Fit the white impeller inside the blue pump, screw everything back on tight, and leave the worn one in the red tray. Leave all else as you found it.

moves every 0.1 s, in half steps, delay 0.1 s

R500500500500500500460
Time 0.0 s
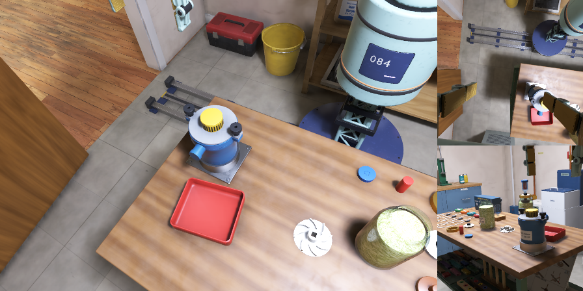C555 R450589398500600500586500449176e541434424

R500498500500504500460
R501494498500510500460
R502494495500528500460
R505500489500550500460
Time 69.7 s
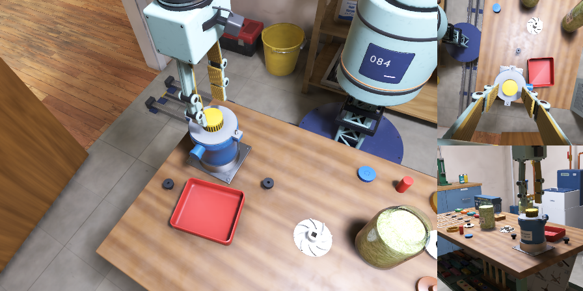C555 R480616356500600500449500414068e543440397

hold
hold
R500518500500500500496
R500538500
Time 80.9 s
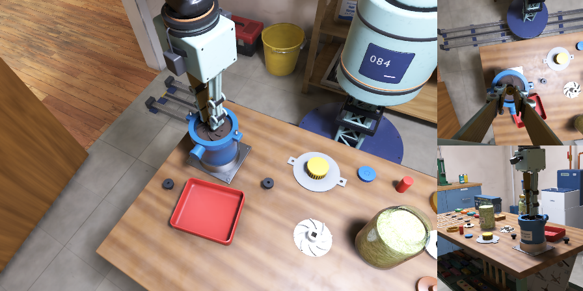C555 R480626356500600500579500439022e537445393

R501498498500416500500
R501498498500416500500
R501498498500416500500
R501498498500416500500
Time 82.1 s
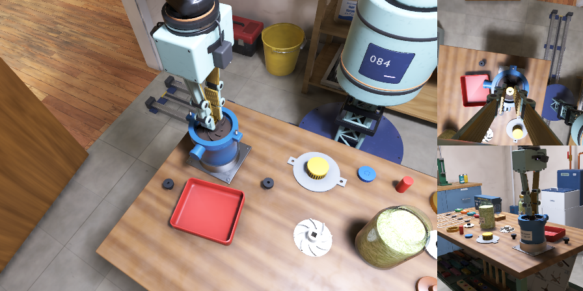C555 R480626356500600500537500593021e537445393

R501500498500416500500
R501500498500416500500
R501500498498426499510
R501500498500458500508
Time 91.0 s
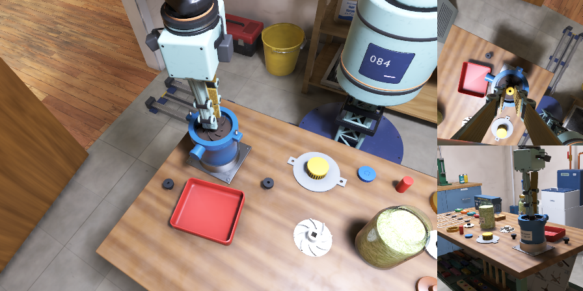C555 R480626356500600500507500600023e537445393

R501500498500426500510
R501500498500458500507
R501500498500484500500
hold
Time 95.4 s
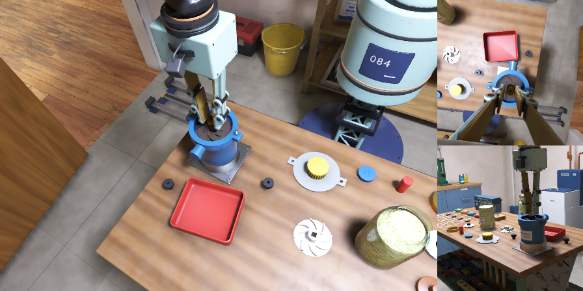C555 R480626356500600500422500563030e537445393

R500500500500510500500
hold
hold
hold
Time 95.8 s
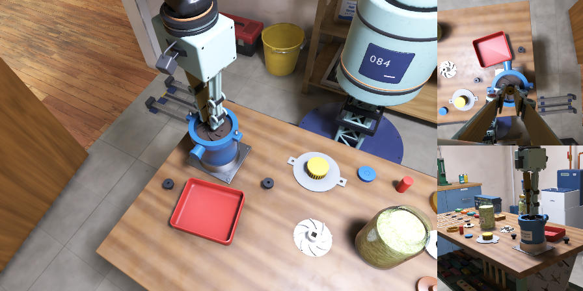C555 R480626356500600500429500570022e537445393

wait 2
R501500498500464500500
R501500498500430500500
R501500498500416500500
R501500498500416500500
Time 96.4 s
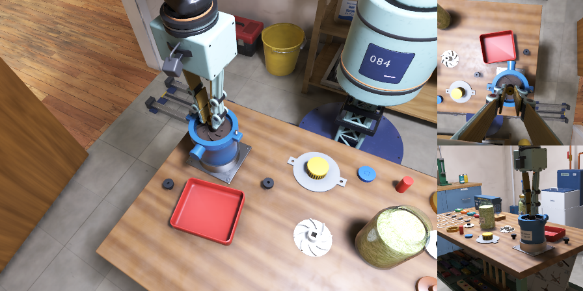C555 R480626356500600500410500544022e537445393

R501500498500416500500
R501500498500414500500
R501500498500414500500
R501500498500414500500
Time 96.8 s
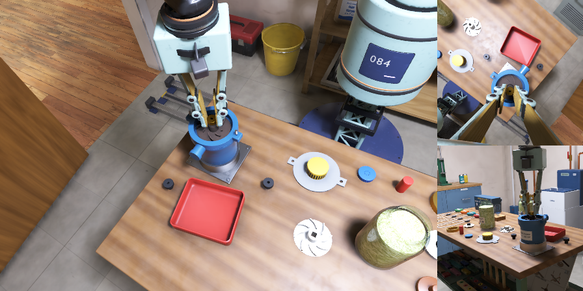C555 R480626356500600500401500484022e537445393

R500500500498416499500
R500500500498416499500
R500500500500416500500
R501500498501416503500
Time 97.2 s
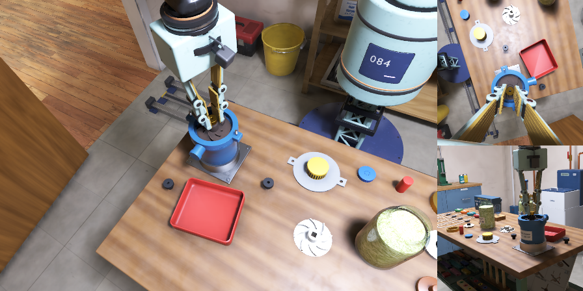C555 R480626356501600499429500429022e537445393

R501500498499416502500
R501500498498416499500
R500500500501418498500
R500500500502418501500
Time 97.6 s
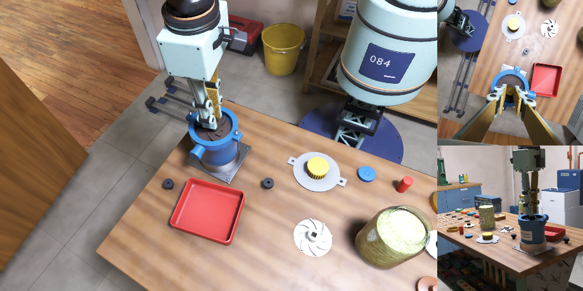C555 R480626356500600500484500401022e537445393

R501500498499416502500
R501498498500416500500
R501498498500418500500
R499498497500418500500
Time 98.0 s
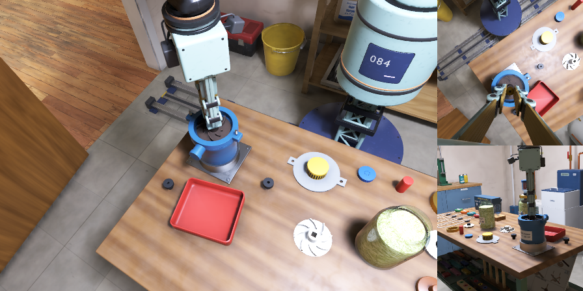C555 R480626356500600500544500410022e538445393

R501498498498418499500
R501498498500416500500
R501498498500416500500
R501500498500418500500
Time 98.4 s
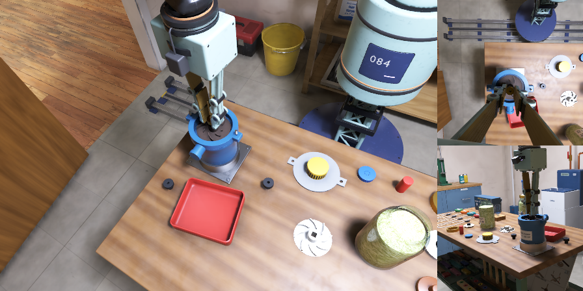C555 R480626356500600500588500453021e538445393

R501500498500418500500
R501500498500418500500
R501498498500418500500
R501498498500418500500
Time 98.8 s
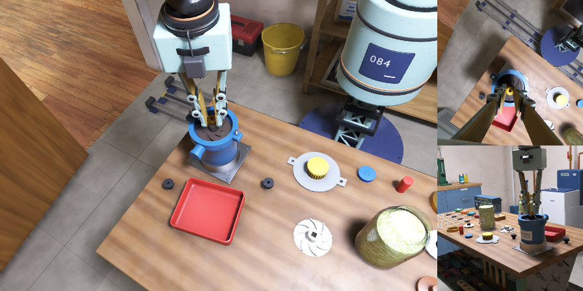C555 R480626356500600500599500512021e538445393

R501498498500416500500
R501498498500416500500
R501498498500418500500
R501500498500416500500
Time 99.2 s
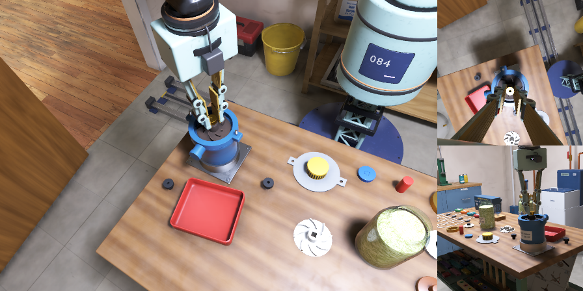C555 R480626356500600500574500567021e538445393

R501500498500416500500
R501500498500416500500
R501498498498418499500
R501498498500418500500
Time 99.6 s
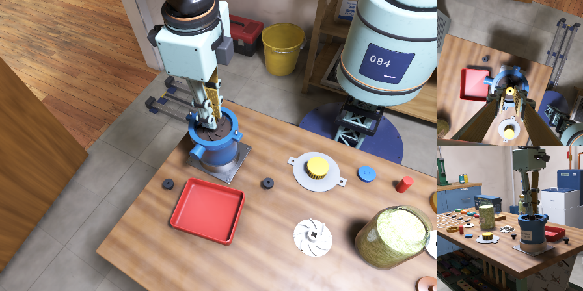C555 R480626356500600500521500598021e538445393

R501498498500418500500
R501498498500428500510
R501500498500458500508
hold
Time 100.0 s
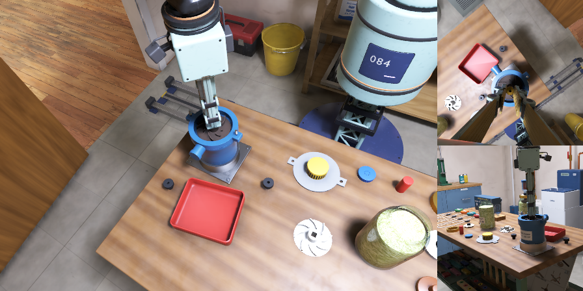C555 R480625356500600500467500594028e538445393

hold
R499500502500510500500
R500500500500542500500
R500500500500570500500
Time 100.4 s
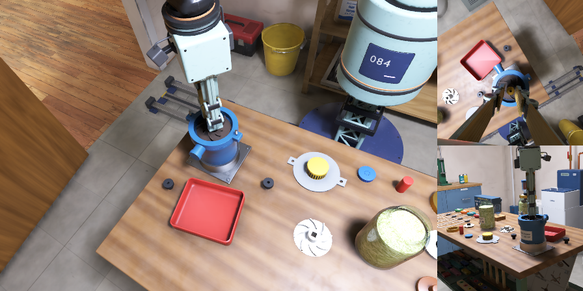C555 R480626356500600500471500596032e538445393

R500500500500582500500
R500500500500582500500
R500500500500582500500
R500500500500584500500
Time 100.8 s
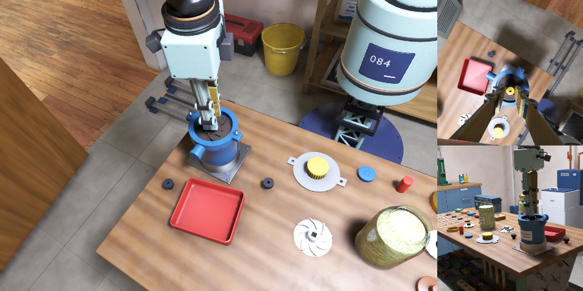C555 R480626356500600500530500595030e538445393

R500500500500584500500
R500500500500582500500
R500500500500582500500
R500500500500582500500
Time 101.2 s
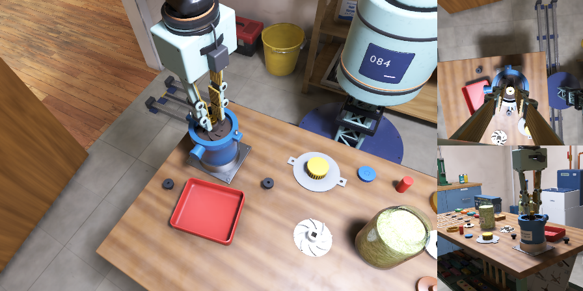C555 R480626356500600500580500560030e538445393

R500500500500582500500
R500500500500582500500
R500500500500580500471
R500500500500558500500
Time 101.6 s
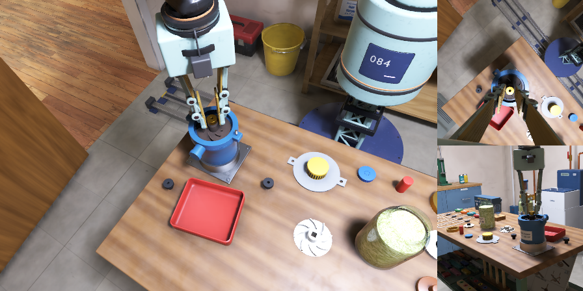C555 R480626356500600500600500503030e538445393

hold
R502500501500504500500
hold
R502498501500474500500
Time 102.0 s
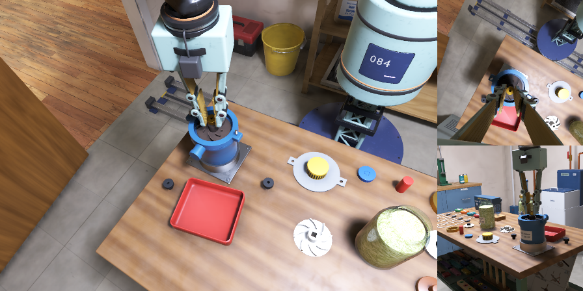C555 R480626356500600500599500484023e538445393

R502498501500442500500
R500498500500422500500
R500498500500416500500
R500498500500416500500
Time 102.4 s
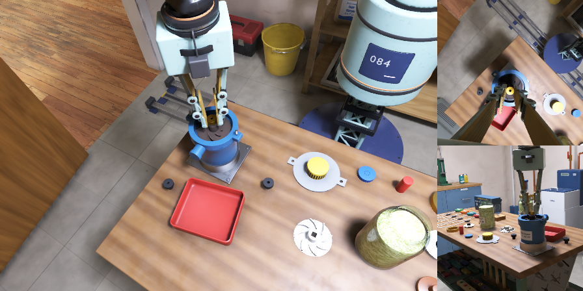C555 R480626356500600500596500527023e538445393

R500496500500416500500
R500496500500418500500
R500496500500418500500
R500496500500418500500
